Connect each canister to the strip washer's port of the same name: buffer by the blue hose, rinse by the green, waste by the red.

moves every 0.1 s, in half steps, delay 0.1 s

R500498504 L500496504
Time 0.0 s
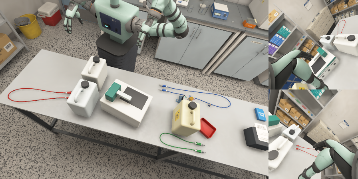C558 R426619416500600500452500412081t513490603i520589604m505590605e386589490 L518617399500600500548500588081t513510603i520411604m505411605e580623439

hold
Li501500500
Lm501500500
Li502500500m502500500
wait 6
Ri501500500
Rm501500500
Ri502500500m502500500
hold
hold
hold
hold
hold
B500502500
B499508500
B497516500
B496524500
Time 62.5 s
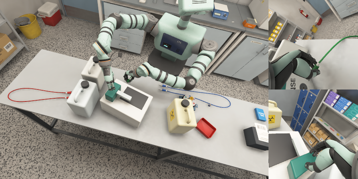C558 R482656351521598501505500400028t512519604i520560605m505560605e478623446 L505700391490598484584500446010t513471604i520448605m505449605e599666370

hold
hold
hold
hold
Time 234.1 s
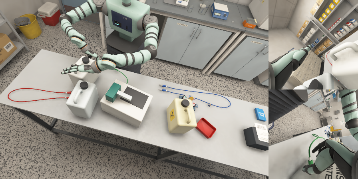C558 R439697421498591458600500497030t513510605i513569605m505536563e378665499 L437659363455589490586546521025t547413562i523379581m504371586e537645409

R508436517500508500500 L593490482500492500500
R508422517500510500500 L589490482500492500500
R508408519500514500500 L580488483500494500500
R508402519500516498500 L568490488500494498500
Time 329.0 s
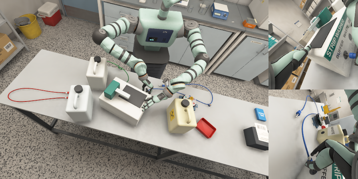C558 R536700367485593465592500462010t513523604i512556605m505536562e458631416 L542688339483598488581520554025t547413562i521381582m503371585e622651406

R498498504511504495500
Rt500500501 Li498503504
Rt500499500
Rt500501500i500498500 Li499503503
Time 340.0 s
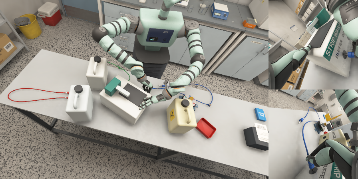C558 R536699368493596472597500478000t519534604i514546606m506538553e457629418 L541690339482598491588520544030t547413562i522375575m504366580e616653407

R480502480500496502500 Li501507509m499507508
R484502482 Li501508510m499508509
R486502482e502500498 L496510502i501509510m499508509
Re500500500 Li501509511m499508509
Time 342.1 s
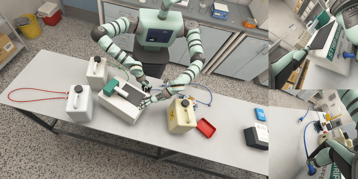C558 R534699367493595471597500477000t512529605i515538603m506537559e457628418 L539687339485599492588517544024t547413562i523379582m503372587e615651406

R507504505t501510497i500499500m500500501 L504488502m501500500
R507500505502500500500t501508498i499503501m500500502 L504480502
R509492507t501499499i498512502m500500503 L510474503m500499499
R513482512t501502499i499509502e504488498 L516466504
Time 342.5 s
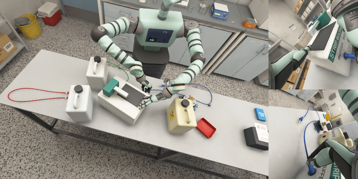C558 R534698367492596472597501476000t512529605i515539604m506536560e457628418 L540685338485599492588517544024t547413562i523379581m504372587e615650406

R516468520t501496499i498513501e506478505 L521460506
R517456530t500490500i499513500 L523458509
R522454539t500489500i499512500 L525460511
R524460539 L525464513
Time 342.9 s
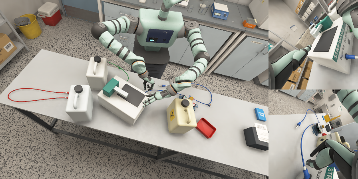C558 R538691372493596472597501477009t513524604i513555605m506537562e457623419 L544676339485599492588517544025t547413562i523379581m504371586e619646406

R517476526i500503500 L517478508
Rt500499500
hold
hold
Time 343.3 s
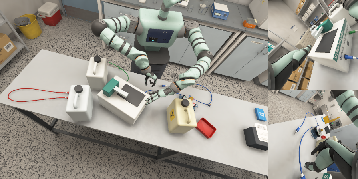C558 R540687376493596472597501477016t513519604i513559605m506537562e458620420 L547673340485599492588517544025t547413562i523379581m504371586e623644406

hold
hold
Rt500499500i500502500m500500501
Rt500493501i501509501m499501510
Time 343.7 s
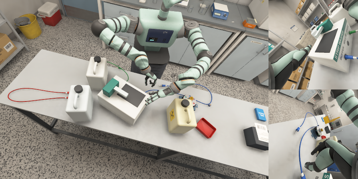C558 R540687376493596472597501477016t513519604i513559605m506537562e458620420 L547673340485599492588517544025t547413562i523379581m504371586e623644406

Rt500483501i503519501m498512529
Rt500475500i504524500m499537540
Rt500477498i505521498m500549532
Ri505512498m501539514 L502496504
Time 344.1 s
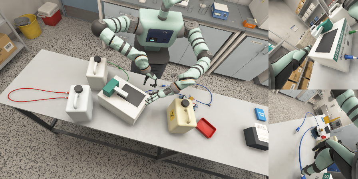C558 R540687376493596472597501477057t512499606i516581606m504556599e458620420 L547673340485599492588517544025t547413562i523379581m504371586e623644406

Rm502523502
hold
hold
R511498507500510500500t500505501i500492501m500493500 L514484502502492502500
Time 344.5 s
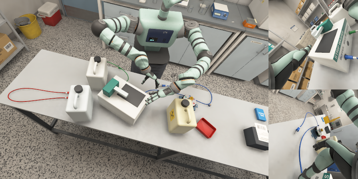C558 R540687376493596472597501477081t512490603i520589604m506589606e458620420 L547673340485599492588517544025t547413562i523379581m504371586e623644406

R521500512500520498500t500511501i500487501m500489500 L528470501506482503500e522476503
R530500516500528498500t500514501i500487501m500489500 L540458501508476503500e531464508
R538500518502534498500t500512500i500489500m500489500 L548448502507470505500e534464506
R540500519502536498500t500511500i500489500m500489500 L552444502509468505500e535466510
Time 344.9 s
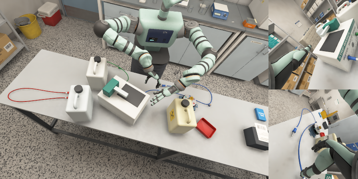C558 R545688378489596474592500461063t513502605i520576606m506578606e461619418 L553666340484599494580517557025t547413562i523379581m504371586e628639407

R540500519500538498500t500512500i500490500m500488500 L552444500510468503500e531460514
R538500518500538498500t500512500i500489500m500488500 L553446498510466503500
R538502518502538496500t500502500i500499500m500498500 L550444500510466503500
R538500520502538496500t501510498i500494499m500495498 L550444500510468503500
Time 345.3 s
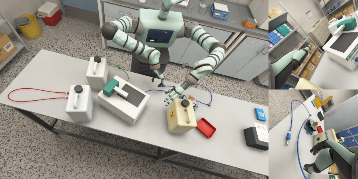C558 R553689382484596479577499436036t512515605i520563606m506564606e473617413 L565655339482598497562514577025t547413562i523379581m504371586e636630410

R538500520500538498500t500502500i500497500m500496500 L550444500510468503500
R538502518500538498500t500503500 L550442500509466505500
R536502518502536498500t500506499i500496499m500496499 L550444500509466505500
R536500520502536498500t500501500i500499500m500499500 L550444500510468503500
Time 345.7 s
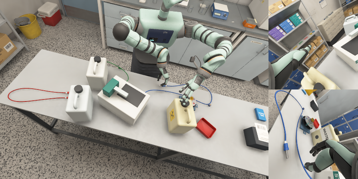C558 R562690385480597486555499417029t513518604i520560606m506560606e488614410 L576642338479598499540509591025t547413562i523379581m504371586e641621414

R536500518500538496500 L548444500510468503500
R536502518500538496500 L544450501510470503500
R534502518502536498500i500501500 L538456500508474501500
R530508516502534498500 L526466501506482501500
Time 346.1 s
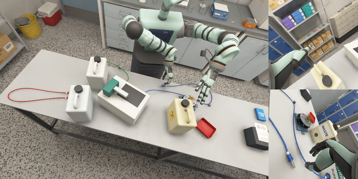C558 R570690389479597493529499404027t513520604i520559605m506559605e505610410 L587631338476597502517503599025t547413562i523379581m504371586e642614418

R526516515500528498500 L514480502504488500500
R517530510500520498500 L506490503
R509540507500512498500
R502534504
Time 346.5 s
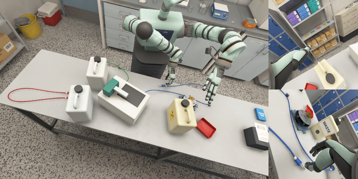C558 R575696392479598498510500401028t513519604i520560605m506560605e519611412 L590628338475597502509500600025t547413562i523379581m504371586e641611419

R498522504
R498510502
hold
hold
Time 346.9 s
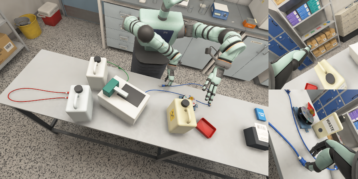C558 R576701392479598498509500400028t513519604i520560605m506560605e521615412 L590628337475597502509500600025t547413562i523379581m504371586e641611419

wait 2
R496498502 L496498502
L494498501
hold
L496496504
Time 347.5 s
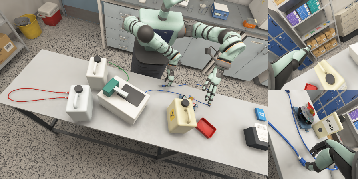C558 R576701392479598498509500400028t513519604i520560605m506560605e521615411 L590628337475597502509500600025t547413562i523379581m504371586e641611419

R498496502
hold
R498502504
R495516506500498500500
R495524506500496500500
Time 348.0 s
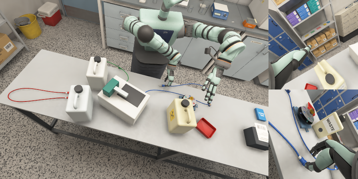C558 R575702392479598498509500400028t513519604i520560605m506560605e521615411 L590628337475597502509500600025t547413562i523379581m504371586e641611419

R495526506
R495526506
R498522504
R498518502
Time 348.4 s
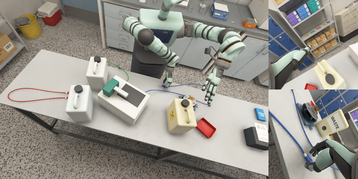C558 R575708393479598498511500401028t513519604i520560605m506560605e522619410 L590628337475597502509500600025t547413562i523379581m504371586e641611419

R498512502
R498506502
Rt500502500i500499500m500497500
Rt500505500i500496500m500495500
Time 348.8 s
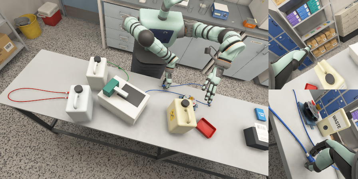C558 R575710393479598497511499401027t513519604i520559605m506559605e523621410 L590628338475597502509500600025t547413562i523379581m504371586e641611419

Rm500495500
Rt500504500m500495500
Rt500504500i501496500m500495500
Rm500494500
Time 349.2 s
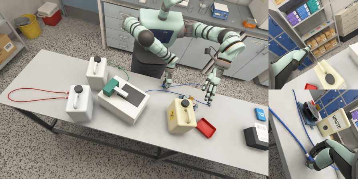C558 R575710392480598497511499401019t513524604i519558605m506553605e523621410 L590628337475597502509500600025t547413562i523379581m504371586e640611419

Rt500504500m500494500
Rt500499500i500496500m500500499
Ri500495500
hold
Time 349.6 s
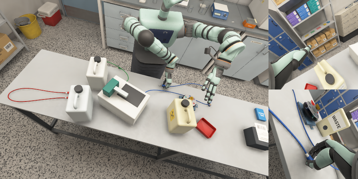C558 R575710392480598497511499401017t513525605i520558605m506551606e523621410 L589628337475597502509500600025t547413562i523379581m504371586e640611419

Ri500494500
Ri500494500
Ri500493499
Ri500491499
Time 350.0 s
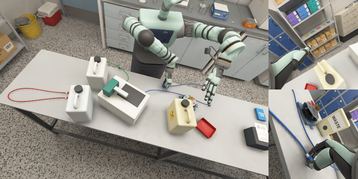C558 R575710392480598496511499401017t513524605i520557606m506552605e523621410 L589628337475597502509500600025t547413562i523379581m504371586e640611419

hold
Ri500491499
Ri500490499
Ri500490498
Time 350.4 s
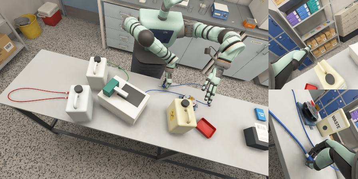C558 R575710392480598496511498401016t513524604i520554607m506552605e523620410 L589628337475597502509500600025t547413562i523379581m504371586e640611419

Ri500489498
Rt500503499i499493498m500499500
Rt501511497i498492497m499496498
Rt502518495i497490496m499493497
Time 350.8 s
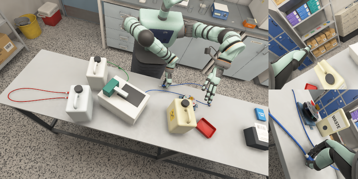C558 R575710392480598496511499401013t513525604i521549606m506551605e523621410 L589628337475597502509500600025t547413562i523379581m504371586e640611419

Rt502518494i497488496m499492497
hold
Ri498488495m500492497
hold
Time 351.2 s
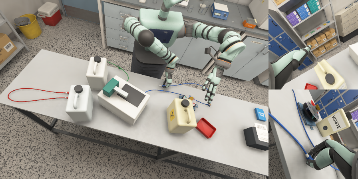C558 R575710392480598497511499401010t513527604i520549606m505550605e523621410 L590628337475597502509500600025t547413562i523379581m504371586e641611419

hold
R498492504
R498474502500500500500
R494458501498496500500t501514495i498489496m499494497
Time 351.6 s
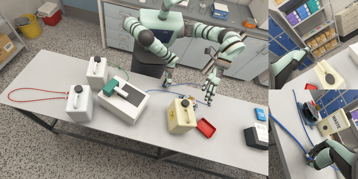C558 R575709392479598497511499401009t513527604i521548606m505550605e523620410 L590628337475597502509500600025t547413562i523379581m504371586e640611419

R489452505498492500500t501511496i498491497m500495498
R479444508496486498500
R467440510494478497500t502513496
R456436513494472499500t502514496
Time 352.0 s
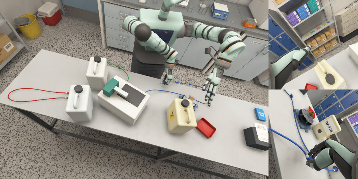C558 R572698393481598493520496402010t512526604i521547606m506550604e517613411 L590628337475597502509500600025t547413562i523379581m504371586e641611419

R452434515494468497500t502516495i497491497m499494498
R452432515492466497500t502517494i497490496m499493497
R452432515492466497500t502518494i497489496
R454438513494468497500
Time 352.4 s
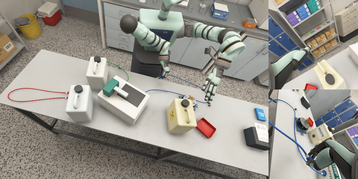C558 R562683395486598483543490410010t512526604i520548606m505550605e497604414 L589628337475597502509500600025t547413562i523379581m504371586e641611419

R460446512494472499500
R471460509496482500500
R483476506498490500500t503515495i498490496m499494497
R494488503498494500500t502512496i499492497m500495498
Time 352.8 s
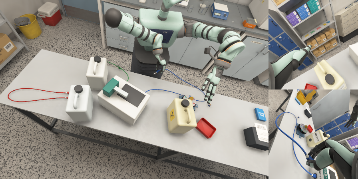C558 R554673397491597477559486420009t512526604i520548606m505550605e478602420 L589628337475597502509500600025t547413562i523379581m504371586e641611419

R500496502500498500500
Rm500496498
hold
hold
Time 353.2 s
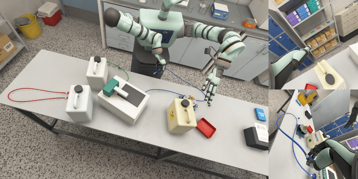C558 R554673397492597477560486421010t512526604i521547606m506550604e476602420 L589628337475597502509500600025t547413562i523379581m504371586e640611419

hold
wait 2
R502498502
hold
hold
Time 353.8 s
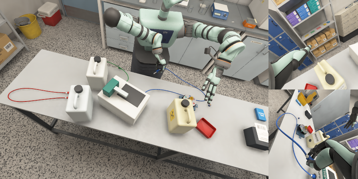C558 R554673397492597477560486421010t512526604i521547606m505550604e476602420 L589628337475597502509500600025t547413562i523379581m504371586e640611419

hold
B499498499
B497492497
B494484494
B491475491
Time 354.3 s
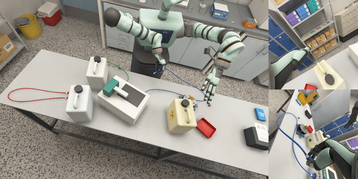C558 R553673397491597477560486421010t512526604i521547606m505550604e474602421 L588628337475597502510500600025t547413562i523379581m504371586e639611419

B488466488
B485459485
B482453483
B480448481
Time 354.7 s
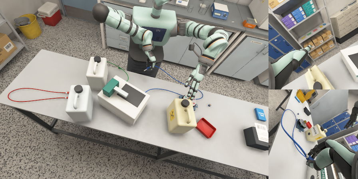C558 R534673403491597477557486419010t512526604i521547606m505550604e456602429 L567628341475597503513500599025t547413562i523379581m504371586e621611421

R500496504 B478444479
L500498504 B477440478
B476438478
B475437477
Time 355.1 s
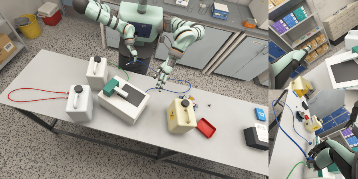C558 R504673413489597478551486415010t512526604i521547606m505550604e428602445 L533628350475597505520500598025t547413562i523379581m504371586e592611426

B476438477
B477439478
B478442479
B479446480
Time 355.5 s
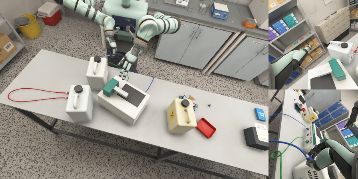C558 R469673428488597478545486412010t512526604i521547606m505550604e396602464 L493628363476597506526500596025t547413562i523379581m504371586e558611434

B481452482
B484458484
B486464487
B489472490
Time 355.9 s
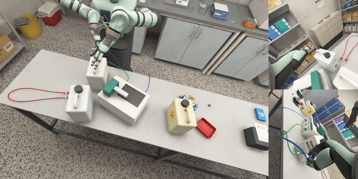C558 R443673441487597479540486410010t512526604i521547606m505550604e373602481 L463628375477597508532500595025t547413562i523379581m504371586e532611442

Rt503513496 B493480493
B496489496
B501496498
B511497500
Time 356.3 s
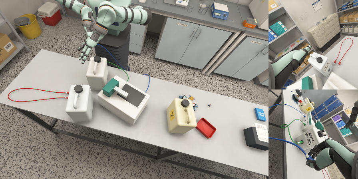C558 R432673447486597479538486409010t513526604i521547606m505550604e363602488 L451628380477597508534500594025t547413562i523379581m504371586e522612446

B524494501
B536491501
B545488500
B549487500
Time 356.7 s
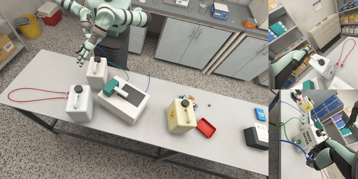C558 R430672439485597479538486409010t513526604i521548606m505550604e358602480 L449627372476597508534501594025t547413562i523379581m504371586e516612437

B549487501
B543488501
B535491500
B522494500
